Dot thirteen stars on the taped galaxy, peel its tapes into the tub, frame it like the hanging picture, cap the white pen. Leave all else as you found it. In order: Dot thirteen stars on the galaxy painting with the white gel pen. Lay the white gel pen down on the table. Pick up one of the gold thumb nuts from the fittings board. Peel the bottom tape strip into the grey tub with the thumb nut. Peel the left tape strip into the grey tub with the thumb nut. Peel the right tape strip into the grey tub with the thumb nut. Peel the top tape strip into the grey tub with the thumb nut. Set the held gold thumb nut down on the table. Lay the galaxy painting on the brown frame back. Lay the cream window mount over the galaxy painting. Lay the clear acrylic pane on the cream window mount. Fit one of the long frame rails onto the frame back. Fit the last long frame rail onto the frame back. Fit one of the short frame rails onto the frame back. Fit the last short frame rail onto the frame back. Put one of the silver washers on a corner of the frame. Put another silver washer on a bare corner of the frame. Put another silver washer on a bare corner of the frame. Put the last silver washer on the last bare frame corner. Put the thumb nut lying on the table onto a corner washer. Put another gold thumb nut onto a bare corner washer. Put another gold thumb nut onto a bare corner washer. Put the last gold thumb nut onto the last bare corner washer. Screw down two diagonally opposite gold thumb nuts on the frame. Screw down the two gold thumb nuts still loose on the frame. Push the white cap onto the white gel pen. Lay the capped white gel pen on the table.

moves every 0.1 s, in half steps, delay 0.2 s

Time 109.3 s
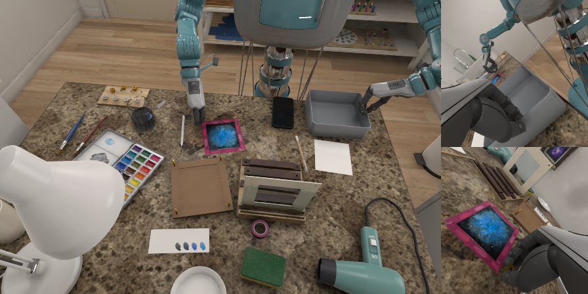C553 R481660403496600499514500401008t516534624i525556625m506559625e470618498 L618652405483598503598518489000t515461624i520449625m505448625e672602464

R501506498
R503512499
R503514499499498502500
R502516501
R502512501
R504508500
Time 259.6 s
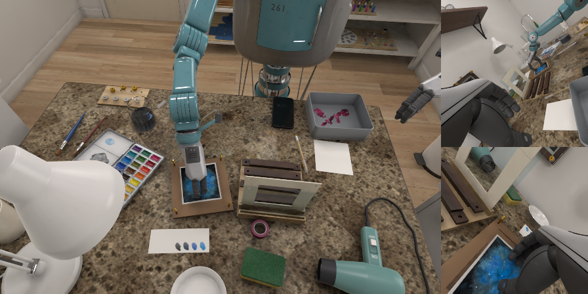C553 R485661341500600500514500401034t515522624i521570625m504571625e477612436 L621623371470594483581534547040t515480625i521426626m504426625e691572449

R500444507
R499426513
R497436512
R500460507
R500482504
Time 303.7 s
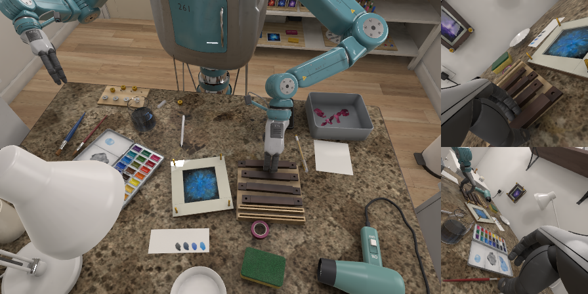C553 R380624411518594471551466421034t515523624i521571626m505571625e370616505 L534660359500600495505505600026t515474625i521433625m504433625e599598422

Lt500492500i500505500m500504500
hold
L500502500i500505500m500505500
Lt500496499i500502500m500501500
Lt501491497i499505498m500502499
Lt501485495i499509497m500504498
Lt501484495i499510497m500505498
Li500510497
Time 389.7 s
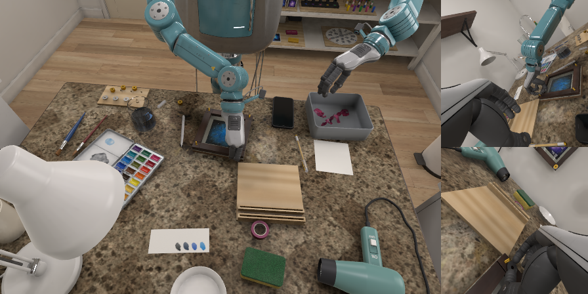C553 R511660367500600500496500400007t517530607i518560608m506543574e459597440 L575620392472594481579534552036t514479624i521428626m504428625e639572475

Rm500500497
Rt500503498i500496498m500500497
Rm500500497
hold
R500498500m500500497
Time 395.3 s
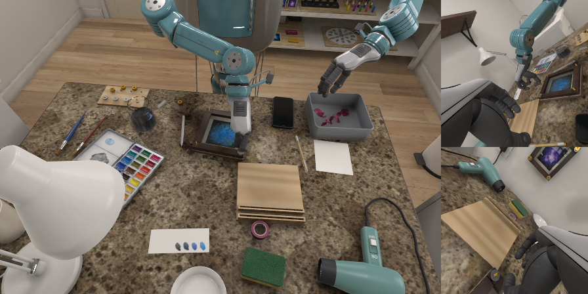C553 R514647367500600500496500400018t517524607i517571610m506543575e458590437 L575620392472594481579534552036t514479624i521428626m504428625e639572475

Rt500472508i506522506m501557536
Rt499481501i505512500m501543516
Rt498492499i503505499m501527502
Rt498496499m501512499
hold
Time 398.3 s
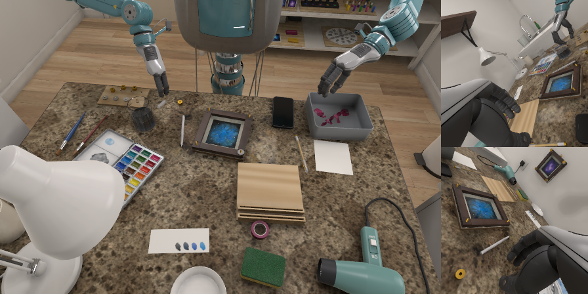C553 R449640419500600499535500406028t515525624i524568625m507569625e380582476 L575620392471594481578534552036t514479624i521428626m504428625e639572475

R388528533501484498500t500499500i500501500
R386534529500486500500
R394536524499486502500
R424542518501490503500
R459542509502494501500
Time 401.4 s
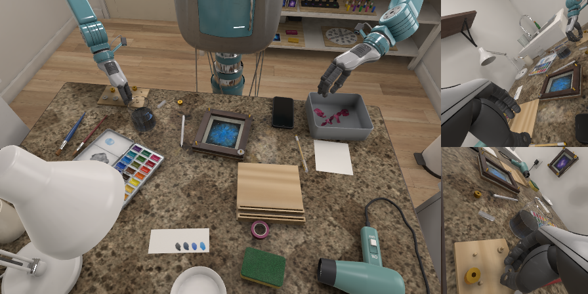C553 R414661429500600500551500414014t515531625i524559626m507562625e372575503 L575620392472594481579534552036t514479624i521428626m504428625e639572475

Ri499495499m500495499
hold
hold
hold
R500498500
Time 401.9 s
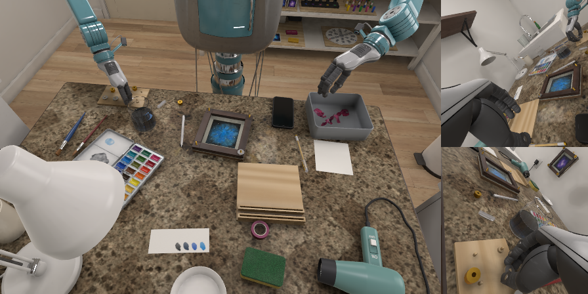C553 R414661429500600500551500414012t515532625i524558626m507561626e372575503 L575620392472594481579534552036t514479624i521428626m504428625e639572475

R500494500
R500486500
R500480500
R503464499t500506498i499496499
R513446499m500499500
R548438500i500499500m500499500
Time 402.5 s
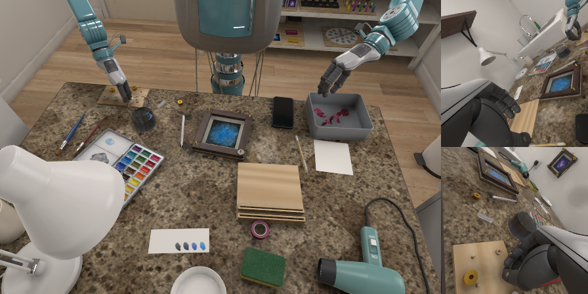C553 R414658429500600500551500414002t516539623i523554625m506558624e371574504 L575620392472594481579534552036t514479624i521428626m504428625e639572475

R587444499t499499502i501498501m500497501
R614466493500498500500e504518446
R625488488t500500502m500497501e513530413
R627498480500498500500t500502500e525544395
R612498477t500505498i499497499m500498499
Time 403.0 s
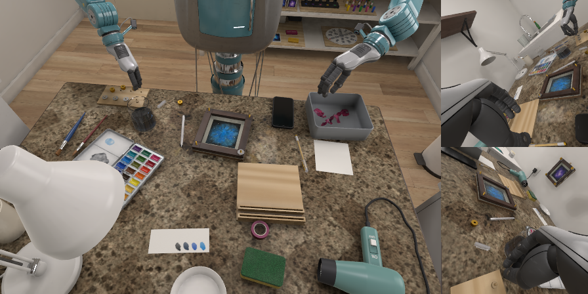C553 R434645429500600500552500414000t515540624i524552626m506554625e373575495 L575620392472594481579534552036t514479624i521428626m504428625e639572475

R564500486t501507497i499496498m500497498
R519500496i499496499
Rt500503500i500498500m500499500
hold
hold
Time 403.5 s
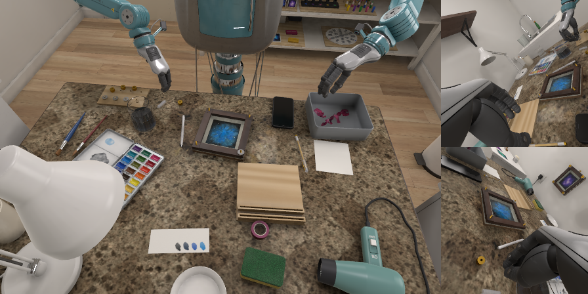C553 R452645425499600500552500414000t515542623i524551625m507552624e377581482 L575620392472594481579534552036t514479624i521428626m504428625e639572475

R479502503t501501499i499500499m500501500 L500500500
R452504507t500494500i500507501m500506501
R424508510t500487500i501514500m500513500
R406510513t501486500i502519501m500514500
R395510515500502500500i500514499
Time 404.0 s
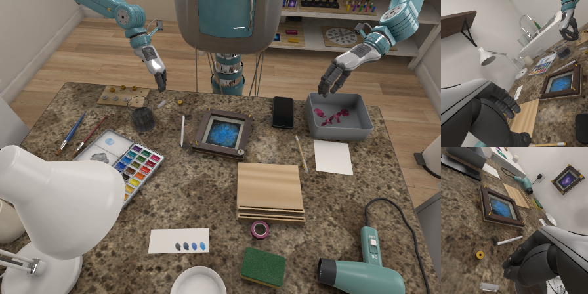C553 R447645426500600500552500415000t515540624i523550626m507554625e376580486 L575620392471594481579534552036t514479624i521428626m504428625e639572475

R395510515t500494500i499507499
R395514515i499502499
R401518512
R431528510
R465536506
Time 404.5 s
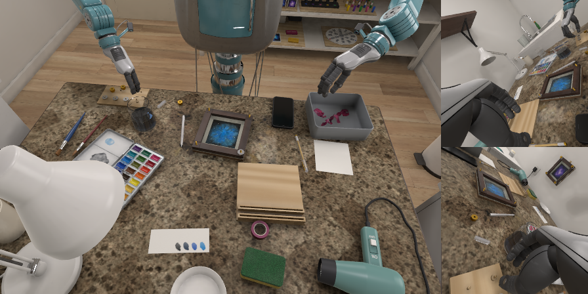C553 R421648429500600500551500414027t515526624i524568625m507568625e371572505 L575620392471594481579534552036t514479624i521428626m504428625e639572475

R487528501
hold
hold
hold
hold
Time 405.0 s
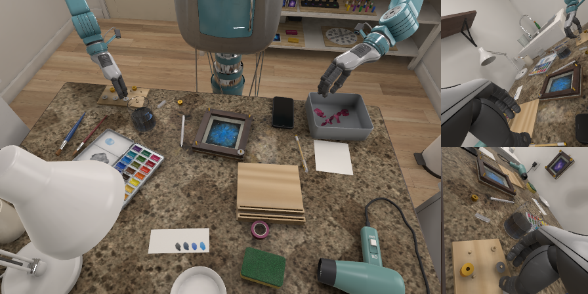C553 R411654431500600500551500414027t515526624i524568625m507568625e371571507 L575620392472594481579534552036t514479624i521428626m504428625e639572475

R507508497500502500500
R513516494
R513526494
R510530495501500498500
R509526497
R503516499
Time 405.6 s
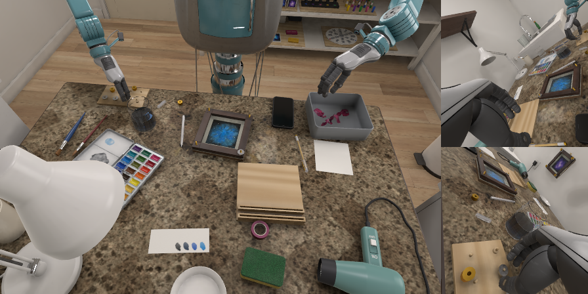C553 R413657430500600500550500414027t515526624i524568625m507568625e371573505 L575620392472594481579534552036t514479624i521428626m504428625e639572475

R500508500
hold
hold
Rt500503500i500498500m500497500
Rt500505500i500495500m500495500
Rm500495500
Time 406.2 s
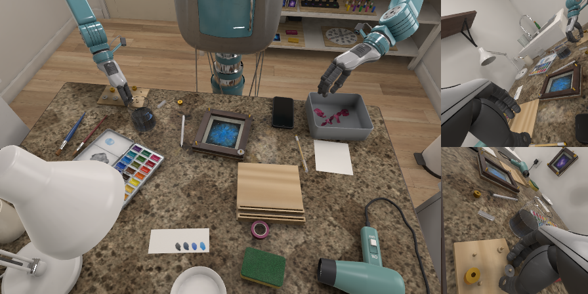C553 R414661429501600500550500414027t515526624i524568625m507567625e372575503 L575620392472594481579534552036t514479624i521428626m504428625e639572475

Rt500506500i500495500m500495500
Rt500506500i500495500m500495500
Rt500506500i500495500m500495500
Rt500507499i500495500m500495500
Rt500502499i500495500m500500499
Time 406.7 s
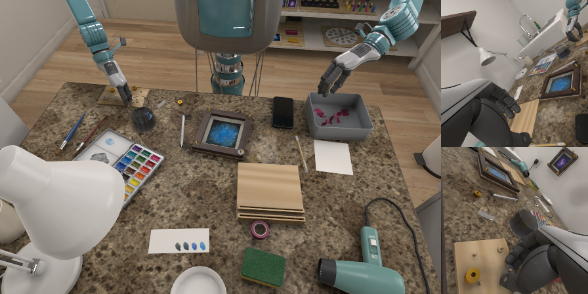C553 R414661429500600500550500414015t515530625i524560625m507560626e372575503 L575620392472594481579534552036t514479624i521428626m504428625e639572475

Rm500501499
Rt500508498i500499499m500496498
R499504502t501511498i499498499m499494499
Rm499495499
Ri499497499
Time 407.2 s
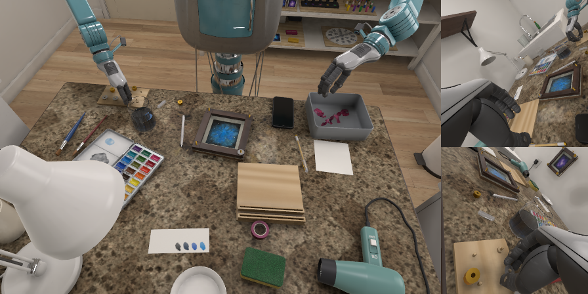C553 R414661429501600500550500414013t515531625i524558626m507559625e372575503 L575620392472594481579534552036t514479624i521428626m504428625e639572475

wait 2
R500502500
R500500500
R500496500
R500492500
R500490500t500507498i500498499
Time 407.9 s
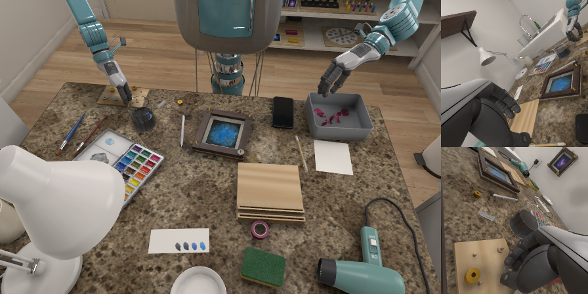C553 R414661429501600500551500414012t515531625i524558626m506559626e372575503 L575620392472594481579534552036t514479624i521428626m504428625e639572475

R500488500
R500486500
R500486500
hold
hold
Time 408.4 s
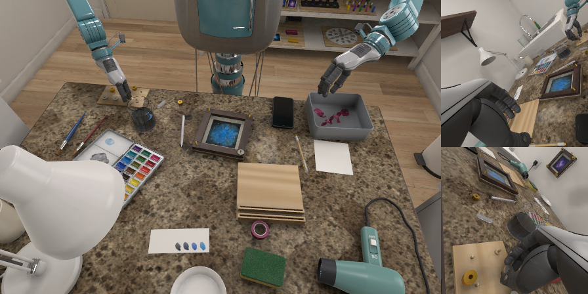C553 R414657429501600500551500414012t516531625i524558625m506559626e371573504 L575620392472594481579534552036t514479624i521428626m504428625e639572475

hold
R506476499t499506498
R520452499
R556446498m500496498
R595456497t500506499
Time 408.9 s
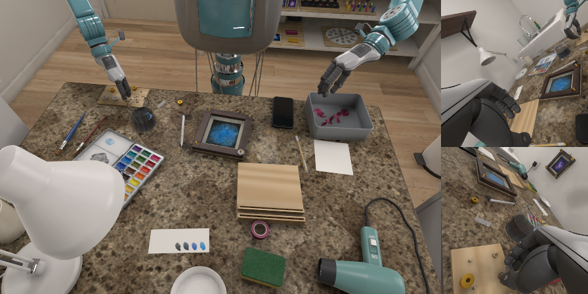C553 R415654429501600500550500414013t515531625i524558625m506559626e371573505 L575620392472594481579534552036t514479624i521428626m504428625e639572475

R617472492502498501500e506518435
R623486487e516534413
R623494480500498500500e528542399
R623500475
R622500467498498499500
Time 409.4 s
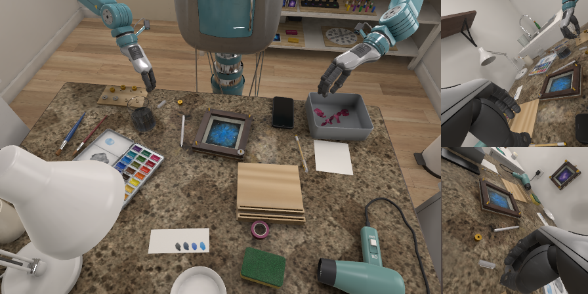C553 R445645427500600501552501414013t515531625i524558625m506559626e375579488 L575620392472594481579534552036t514479624i521428626m504428625e639572475

R622502462
R622504460e580542392
R619504460500498500500e590534398
R619502460e596530410
R620502461e603526422
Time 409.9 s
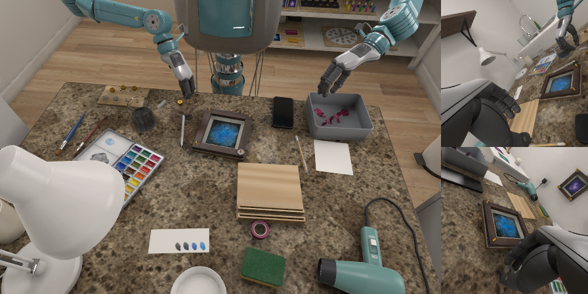C553 R477646417500600500553500415013t515531625i524558625m506559626e394590459 L575620392472594481579534552036t514479624i521428626m504428625e639572475

R622502460498498499500e608520432
R620504458e611516443
R619506460498498499500e614512452
R612510463e611508465
R582522472498498499500
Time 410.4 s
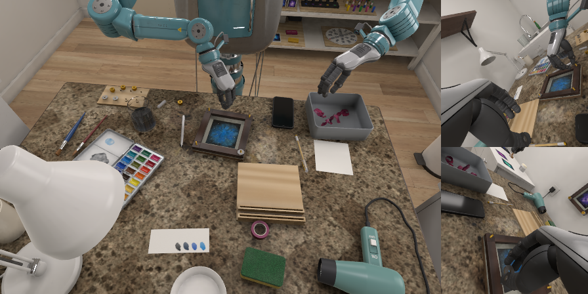C553 R506647408500600500554501416013t515531625i524558625m506559626e418595445 L575620392472594481579534552036t514479624i521428626m504428625e639572475

R548532486
R518526495
R504510498
hold
hold
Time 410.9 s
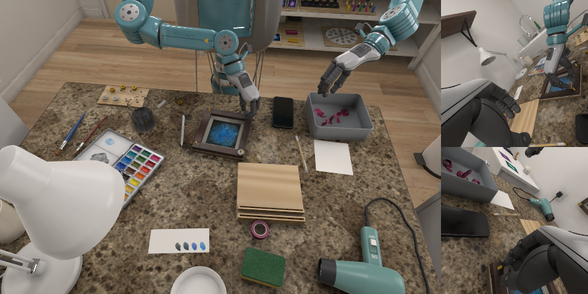C553 R521652403500600500554500416013t515531625i524558625m506559626e436598440 L575620392472594481579534552036t514479624i521428626m504428625e639572475

R506502502
R512502503
R514504504
R512504503
R506506502
R503506499
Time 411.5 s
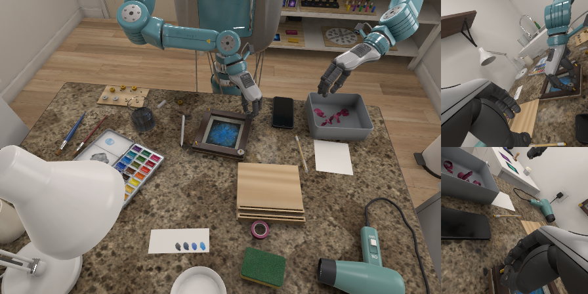C553 R523653404500600500554500416013t515531625i524558625m506559626e439599440 L575620392472594481579534552036t514479624i521428626m504428625e639572475

R500506500
R500506500
R500506500
R500506500
R500506500
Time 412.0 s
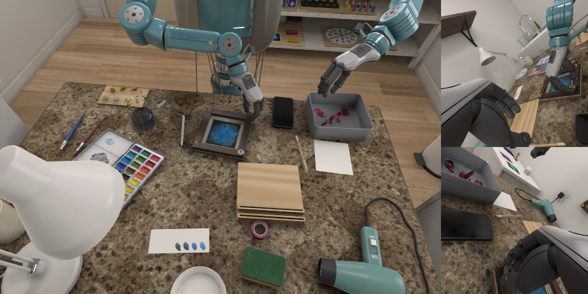C553 R524654404500600499554500416013t515531625i524558625m506559626e439600441 L575620392472594481579534552036t514479624i521428626m504428625e639572475

R500508500
hold
hold
hold
Rt500503499i500499500m500498499
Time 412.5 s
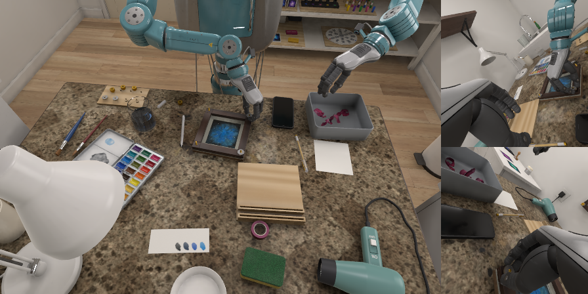C553 R524656404500600500554500416013t515531625i524558625m506559626e439600441 L575620392472594481579534552036t514479624i521428626m504428625e639572475

Rt499500500i500499500m500499500
Rt500499500i500501500m500501500
Rt500499500i500502500m500502500
Rt500498500i500503500m500503500
Rt500497500i500504500m500503500
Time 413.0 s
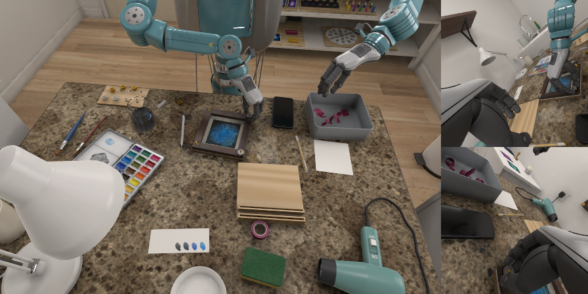C553 R524656404500600500554500416016t515529625i524558625m506561626e439600441 L575620392472594481579534552036t514479624i521428626m504428625e639572475

Rt500495500i500508500m500507500
Rt501497499
Rt501499499
hold
Rt500501500
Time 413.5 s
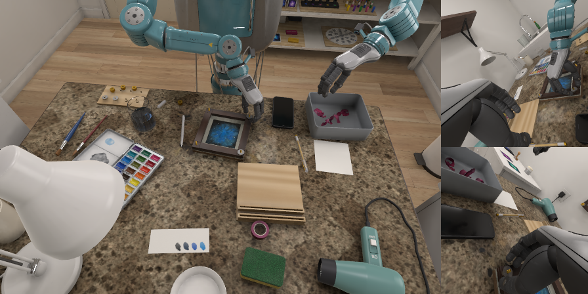C553 R524656404500600500554500416027t515526624i524567625m506568625e439600441 L575620392472594481579534552036t514479624i521428626m504428625e639572475

Rm500499499
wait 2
R500492500
R499482502
R485470505
R461458513
R428460523e425476506
R401476531e402480520
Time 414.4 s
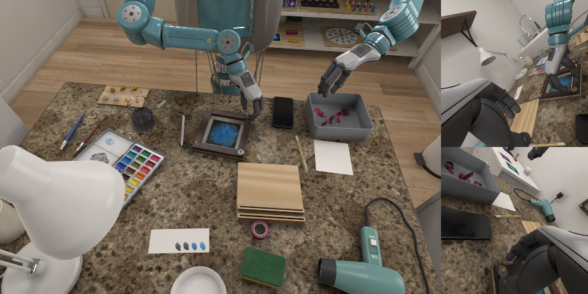C553 R520650405500600499554499416027t515526624i524567625m506567625e435598441 L575620392471594481579534552036t514479624i521428626m504428625e639572475

R386492536502502501500e389488535
R382498538e387490549
R382498538e391484558
R382498538e393478569
R382500538502502501500e397474578
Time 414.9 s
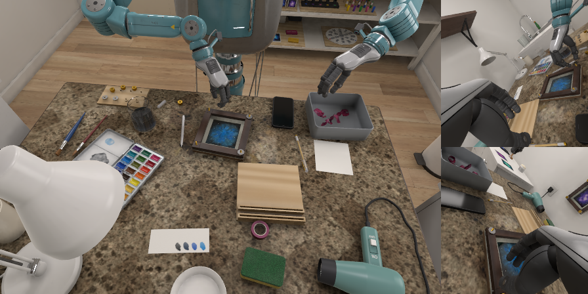C553 R495646413500600499554499416027t515526624i524567625m506567625e412595447 L575620392471594481578534552036t514479624i521428626m504428625e639572475

R382498538e405468588
R383498536e412462595
R383498536e421456604
R382498535e434452610
R381498533500502500500e447448611
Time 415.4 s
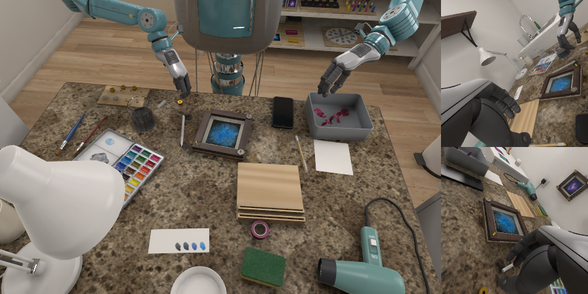C553 R460646423500600500553500415027t515526624i524567625m506567625e382585474 L575620392471594481578534552036t514479624i521428626m504428625e639572475

R382500528
R380504523502502501500
R378504516502502501500
R377506513
R378510512
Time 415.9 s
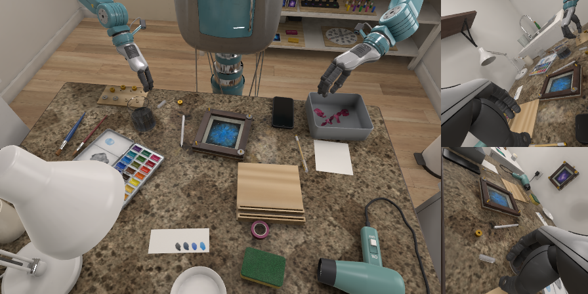C553 R429646430500600500552500414027t515526624i524567625m506567625e371572502 L575620392471594481578534552036t514479624i521428626m504428625e639572475

R379516510
R402526508500502500500
R442540505
R477538502
R496520500
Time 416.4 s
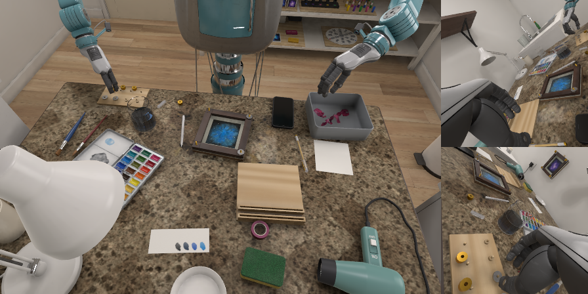C553 R402652432501600500550499414027t515526624i524567625m506567625e371569512 L575620392472594481579534552036t514479624i521428626m504428625e639572475

R500506500
hold
hold
R507508497
R513518494
R513526494
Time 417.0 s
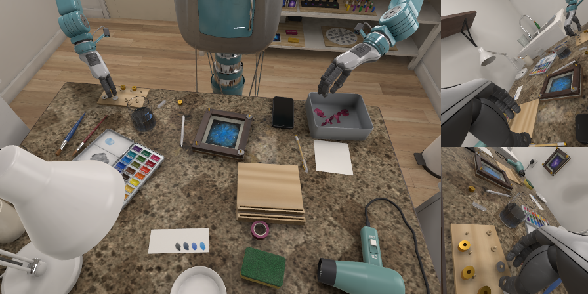C553 R401654432500600500551500414027t515526624i524567625m506567625e371569511 L575620392472594481579534552036t514479624i521428626m504428625e639572475

R513530494
R509524497
R503516499
R498508499
R500504500502498501500
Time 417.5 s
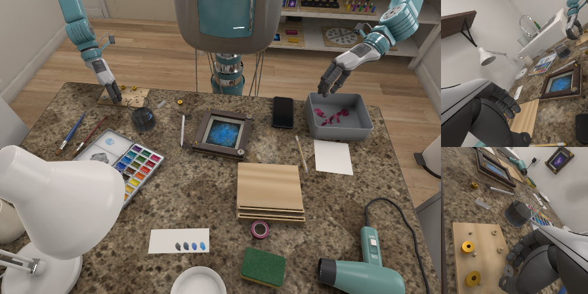C553 R404661431500600500551500414027t515526624i524567625m506567625e371572506 L575620392472594481579534552036t514479624i521428626m504428625e639572475

hold
R499504502500500500500
Ri500501500
hold
Rt499502500i500498500m500498500
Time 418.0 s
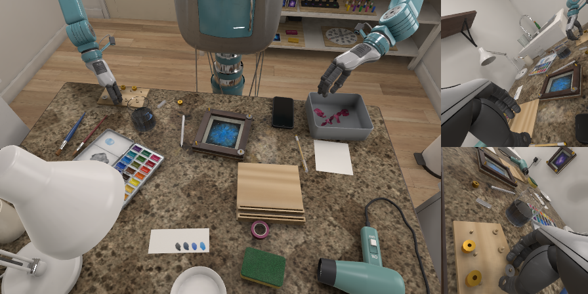C553 R404661431500600500551500414027t515526624i524567625m506567625e371573506 L575620392472594481579534552036t514479624i521428626m504428625e639572475

Rt500505500i500496500m500496500
Ri500495500
Rt500505500i500495500m500496500
Rt500506500i500495500m500496501
Ri500495500m500496500
Rt500507499i500495500m500498500
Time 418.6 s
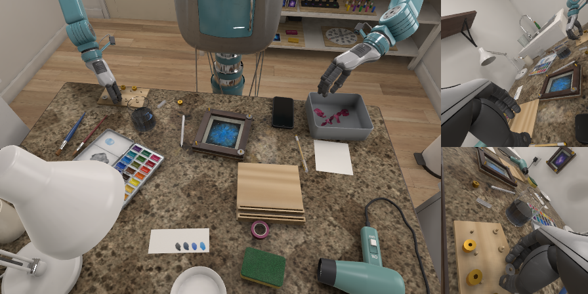C553 R404661431500600501551501414020t516528625i524562625m506563625e371572506 L575620392472594481579534552036t514479624i521428626m504428625e639572475

Rt500508499i500499500m500501500
Rt500505499
R500504500t500506498i499497499m500497499
Rt500506498i499495499m500495498
Rt500506498
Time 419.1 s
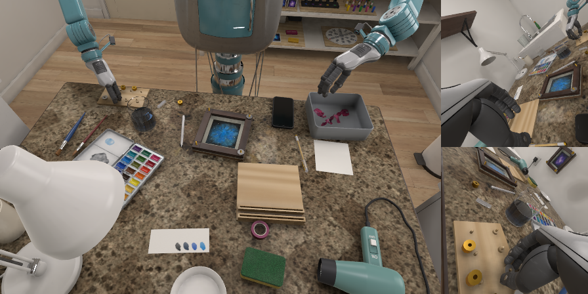C553 R404661431500600501551501414014t515531625i524559626m506562626e371572506 L575620392472594481579534552036t514479624i521428626m504428625e639572475

Ri499497499
Rm500497499
hold
hold
R500502500
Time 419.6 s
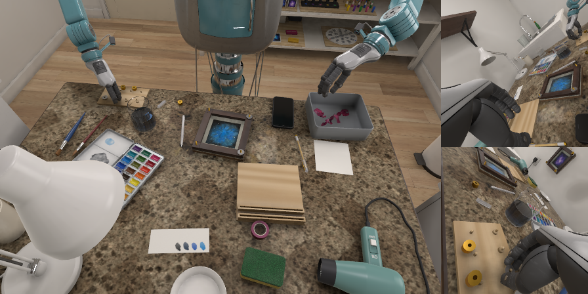C553 R404661431500600500551500414013t515531624i524558625m506560625e371573506 L575620392472594481579534552036t514479624i521428626m504428625e639572475

R500498500
R500494500
R500492500t501505499i500498499
R500488500
R500482500
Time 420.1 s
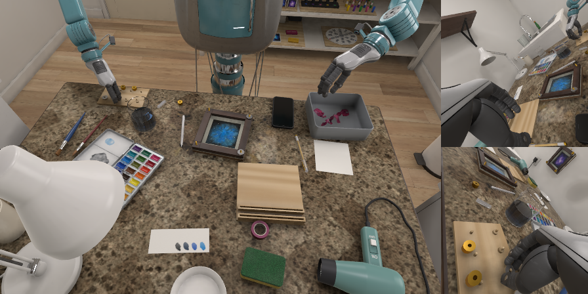C553 R404660431500600500551500414013t515532624i524558625m506561625e371572506 L575620392472594481579534552036t514479624i521428626m504428625e639572475

R503466499
R513450499
R547444494
R581450488
R605468485500498500500
